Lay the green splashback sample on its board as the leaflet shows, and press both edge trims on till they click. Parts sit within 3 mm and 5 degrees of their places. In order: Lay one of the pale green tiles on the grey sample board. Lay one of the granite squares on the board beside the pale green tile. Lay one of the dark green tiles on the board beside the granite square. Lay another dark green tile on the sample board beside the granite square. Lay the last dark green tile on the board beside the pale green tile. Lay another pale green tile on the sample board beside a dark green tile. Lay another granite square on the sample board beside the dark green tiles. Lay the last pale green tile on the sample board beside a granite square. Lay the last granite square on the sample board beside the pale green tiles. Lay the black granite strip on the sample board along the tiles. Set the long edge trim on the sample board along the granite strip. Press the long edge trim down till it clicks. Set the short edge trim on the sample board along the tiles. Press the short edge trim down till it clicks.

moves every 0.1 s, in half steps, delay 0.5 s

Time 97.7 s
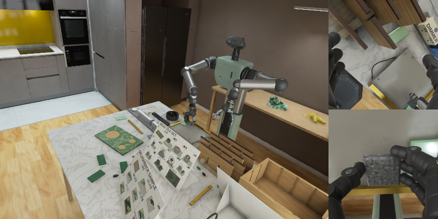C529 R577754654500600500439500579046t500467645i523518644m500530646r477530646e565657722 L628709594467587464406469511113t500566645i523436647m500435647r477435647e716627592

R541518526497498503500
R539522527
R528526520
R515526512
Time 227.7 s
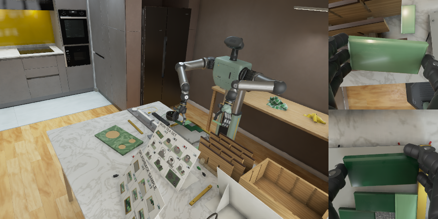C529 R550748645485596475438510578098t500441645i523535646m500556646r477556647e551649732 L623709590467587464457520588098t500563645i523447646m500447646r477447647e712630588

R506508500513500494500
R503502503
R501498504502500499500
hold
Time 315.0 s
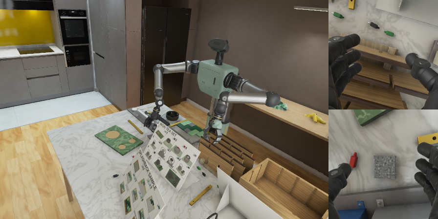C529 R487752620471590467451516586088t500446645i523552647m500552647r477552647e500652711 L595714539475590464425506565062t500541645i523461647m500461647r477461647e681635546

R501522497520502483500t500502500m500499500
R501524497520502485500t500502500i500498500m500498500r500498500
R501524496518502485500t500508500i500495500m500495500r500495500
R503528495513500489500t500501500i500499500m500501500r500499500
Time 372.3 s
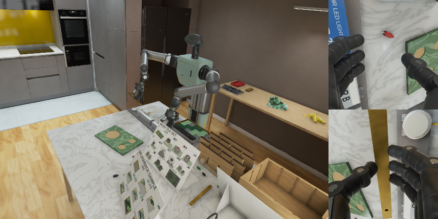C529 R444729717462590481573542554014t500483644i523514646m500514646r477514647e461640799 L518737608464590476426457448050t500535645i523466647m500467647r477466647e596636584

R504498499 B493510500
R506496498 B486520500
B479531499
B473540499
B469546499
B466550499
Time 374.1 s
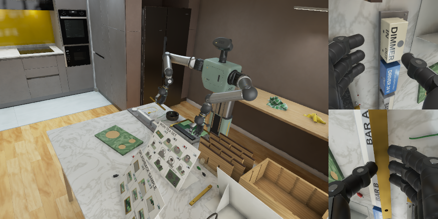C529 R503728697461590482573542553014t500483644i523514646m500514646r477514647e519640780 L576737588463590477426457449050t500535645i523466647m500467647r477466647e653636565

hold
hold
hold
Rt500519492r500487495
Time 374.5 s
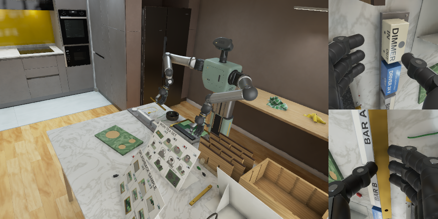C529 R502729698462591482574542553014t500483644i523514646m500514646r477514647e521640779 L575737589464590477425457449050t500535645i523466647m500467647r477466647e654636564

hold
R509496495 L504488501500502500500
R526496476497498499500 L509466497497506499500
R546496455494498496500 L514444491492512496500
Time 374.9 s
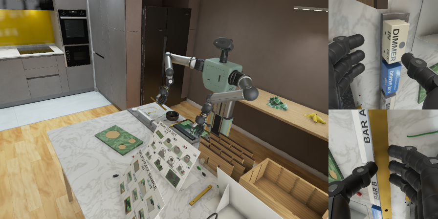C529 R504729698461590482573542553014t500483644i523514646m500514646r477514647e521640780 L577737589463590477426457449050t500535645i523466647m500467647r477466647e655636564

R562496439493498492500 L516432486489520493500
R569498428493496492500 L519432481489526491500
R572500425495496491500e477492408 L521448480486530490500
R572500425495496491500e482490403 L523466480485530488500
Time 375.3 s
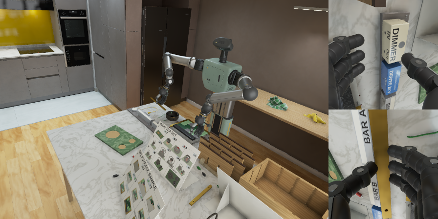C529 R503729697461590482574542553014t500483644i523514646m500514646r477514647e521640779 L576736589464590477425457449050t500535645i523466647m500467647r477466647e655635564

R571504423498496488500e488494394 L523476480485530488500
R570508426502498487500 L523480480485530488500
R570512426504498488500 L523484482485530488500e522488501
R568516426508498487500 L523486482487530487500e520488502
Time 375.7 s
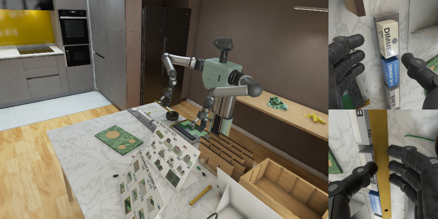C529 R515729684466591477574541553014t500483644i523514646m500514646r477514647e516639766 L579722586464590475417457464050t500535645i523466647m500467647r477466647e661628564

R568520426512498485500e519500386 L523488482487530487500
R568524426516498484500e529494380 L521486482485530488500
R566526427518498483500e539500383 L523486482485530488500
R566528427518498483500e544514392 L523488482485530488500
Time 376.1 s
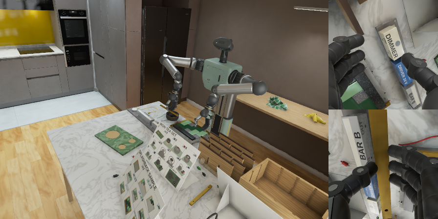C529 R531730667475593475576535554014t500483644i523514646m500514646r477514647e513638743 L584717581466590473408462489050t500535645i523466647m500467647r477466647e667625565

R564532432518498483500 L524490483486530490500
R555534437516498486500 L520484483486532490500
R541546459513500489500 L521488482485530488500
R523550480506500494500 L520488485485528488500
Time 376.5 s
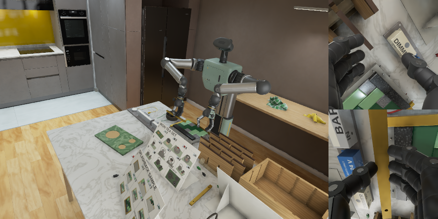C529 R546735651485598484579521558014t500483644i523514646m500514646r477514647e517638717 L589714576468590471405471514050t500535645i523466647m500467647r477466647e673623565

R507542496 L519488487485530488500
R501530502 L519488487485530488500
R499514504 L521492487486526490500
L519496487489522491500
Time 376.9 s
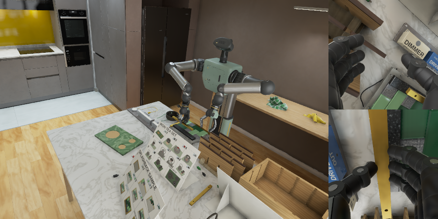C529 R560743635498600498580503561014t500483644i523514646m500514646r477514647e528643695 L594712571469590469410482539050t500535645i523466647m500467647r477466647e680624565

L514498491492516494500
L507498496494510496500
hold
hold
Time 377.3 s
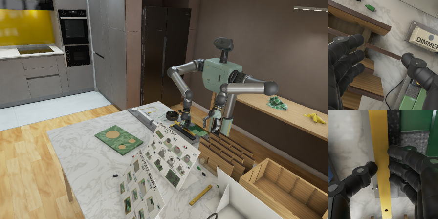C529 R562753632501600501580499561014t500483644i523514646m500514646r477514647e532650690 L598710567469589466420496560050t500535645i523466647m500467647r477466647e685625566

hold
Rm500490497r500487494
hold
hold
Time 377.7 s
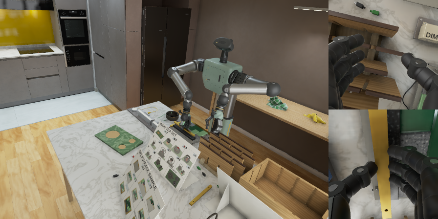C529 R563753632500600501580499561014t500483644i523514646m500514646r477514647e532650690 L601709564469588464428504570050t500535645i523466647m500467647r477466647e689626566

hold
R501498502
hold
hold
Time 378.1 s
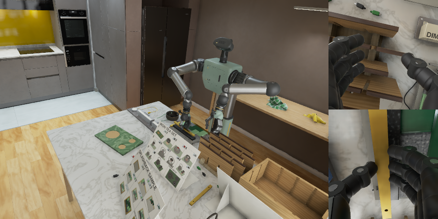C529 R562753632501600501580499561014t500483644i523514646m500514646r477514647e532650690 L601709564470588463428504570050t500535645i523466647m500467647r477466647e689626566

R490506495
R477516487
R471520482502500499500
R471522484 L499498504
R480524490
R490522495
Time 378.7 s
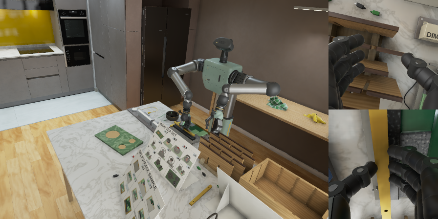C529 R562753631501600501580499561014t500483644i523514646m500514647r477514646e532650690 L601709564470588463428504570050t500535645i523466647m500467647r477466647e689626566

R496518501
R498514507
R500506506
hold
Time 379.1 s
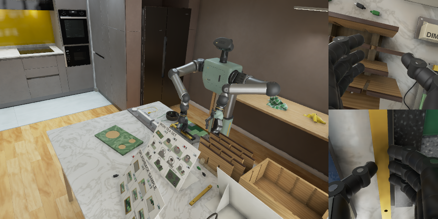C529 R556759627501600502580498560014t500483644i523514646m500514647r477514646e534653688 L601709564470588463428504570050t500535645i523466647m500467647r477466647e688626566

R501500504
hold
hold
R500500506
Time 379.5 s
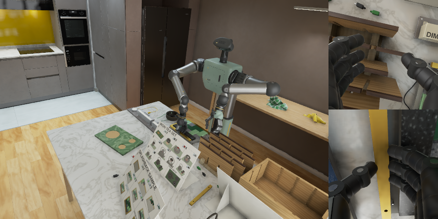C529 R555763627501600502580498560013t500483644i523514646m500514647r477514646e535656688 L601709564470588463428504570050t500535645i523466647m500467647r477466647e688626566

R498500507
R497500509
R497500509
R499500509 L501496504
R501498504 L501498504
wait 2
